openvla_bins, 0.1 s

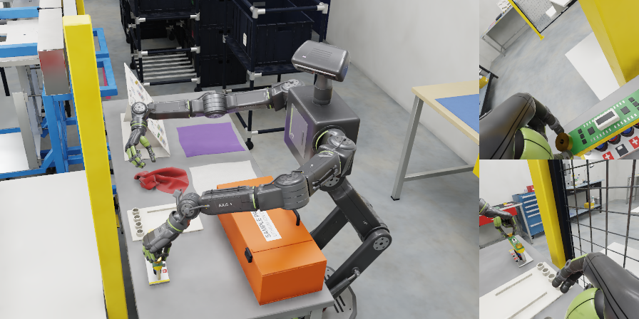R -346 8 1987, 52 85 -5, -61 32 -73, 40, tips 15 19 125, 24 74 125, 7 74 125, -10 40 66, -22 39 59. L -252 303 1624, -3 83 55, 96 -14 26, 11, tips 15 -29 124, 16 -65 125, 6 -44 66, -10 -42 59, -21 -41 53. Base. Camera 1257, 3 -83 -55

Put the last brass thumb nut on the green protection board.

128 128 128 128 128 128 107 128 128 128 128 128 128 128 128 128 128 128 128 128 128 128 128 129 128 128 128 128 0 128 128 128 128 128 128 128 128 128 128 128 128 128 128 128 128 128 128
